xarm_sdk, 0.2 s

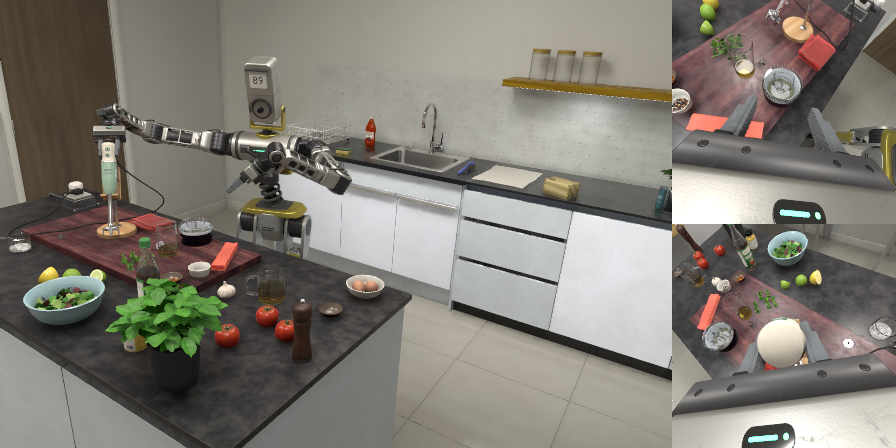R 520 -445 337, 69 36 -63, 47 -88 0, 44. L 496 42 257, 11 -76 -64, -99 -15 0, 71. Base. Camera 2198 851 831, -91 -22 -36, -25 97 3
right.set_servo_cartesian([520.5, -445.4, 336.5, 179.9, -51.3, 28.0])
right.set_gripper_position(341)
left.set_servo_cartesian([496.0, 42.0, 257.3, 179.8, -49.9, -81.1])
left.set_gripper_position(552)
base.move(0.0, 0.0, 0.0)

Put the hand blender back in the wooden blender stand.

right.set_servo_cartesian([519.4, -444.8, 338.5, 180.0, -51.6, 28.0])
right.set_gripper_position(263)
left.set_servo_cartesian([495.4, 42.4, 257.7, 179.8, -50.0, -81.2])
